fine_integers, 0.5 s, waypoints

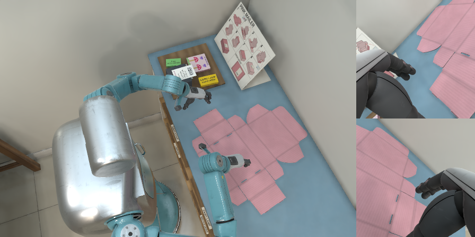R 468 -77 204, 0 0 -100, 100 0 0, 96, tips 15 -12 123, 21 106 124, 4 106 125. L 433 255 176, 0 0 -100, -100 0 0, 96, tips 15 12 123, 21 -106 124, 4 -106 125. Base. Camera 207 -355 1354, 9 43 -90, 96 -29 -4
46808,-7730,20387,-22194,-22197,53,9600,1500,-1201,12308,2122,10562,12426,403,10631,12533,43301,25516,17619,22200,-22206,-7,9600,1522,1199,12310,2118,-10567,12424,411,-10620,12530,0,0,0

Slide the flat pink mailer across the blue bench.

46607,-7665,20479,-22204,-22216,24,9600,1500,-1198,12308,2123,10560,12426,403,10630,12534,43114,25576,17681,22208,-22216,-5,9600,1522,1199,12310,2118,-10567,12424,411,-10620,12530,2105,-1182,419
